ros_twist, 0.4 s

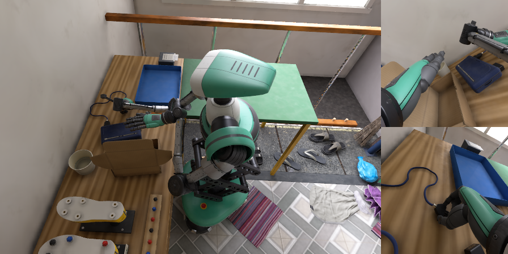R 569 -323 17, 24 -13 -96, -46 -89 1, 16, tips 15 26 124, 15 68 126, 7 45 63, -10 43 56, -22 42 50. L 415 -50 166, 44 -1 -90, -90 2 -44, 29, tips 56 -104 74, 27 -143 97, 5 -153 102, -18 -145 98, -40 -122 85. Base. Camera 282 667 1094, -9 -61 -79, -99 10 3

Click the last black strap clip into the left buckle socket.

right_twist: {linear: {x: 0.000, y: 0.002, z: -0.003}, angular: {x: 0.00, y: 0.00, z: 0.00}}
right_gripper: {position: 0.000}
right_thumb: {thumb_x: 0.000, thumb_y: 0.000, thumb_z: 0.000}
right_index: {index_x: 0.000, index_y: 0.000, index_z: 0.000}
right_middle: {middle_x: 0.000, middle_y: 0.000, middle_z: 0.000}
right_ring: {ring_x: 0.000, ring_y: 0.000, ring_z: 0.000}
right_little: {little_x: 0.000, little_y: 0.000, little_z: 0.000}
left_twist: {linear: {x: 0.000, y: 0.000, z: 0.000}, angular: {x: 0.00, y: 0.00, z: 0.00}}
left_gripper: {position: 0.030}
left_thumb: {thumb_x: 0.000, thumb_y: 0.000, thumb_z: 0.000}
left_index: {index_x: 0.000, index_y: 0.000, index_z: 0.000}
left_middle: {middle_x: 0.000, middle_y: 0.000, middle_z: 0.000}
left_ring: {ring_x: 0.000, ring_y: 0.000, ring_z: 0.000}
left_little: {little_x: 0.000, little_y: 0.000, little_z: 0.000}
cmd_vel: {linear: {x: 0.000, y: 0.000}, angular: {z: 0.000}}
